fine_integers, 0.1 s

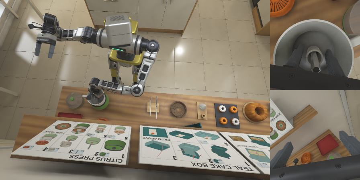R 308 -385 488, 94 2 -33, -9 -94 -32, 110. L 410 -126 118, 28 -13 -95, -43 -90 -1, 50. Base. Camera 627 251 1222, -31 -8 -95, -24 97 0
30812,-38519,48820,-23709,3893,-16784,11000,41041,-12627,11787,29695,-6713,4653,4968,0,0,0

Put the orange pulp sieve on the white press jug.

30802,-38518,48810,-23710,3894,-16781,11000,41044,-12629,12135,29705,-6705,4644,4968,-15,-1,3
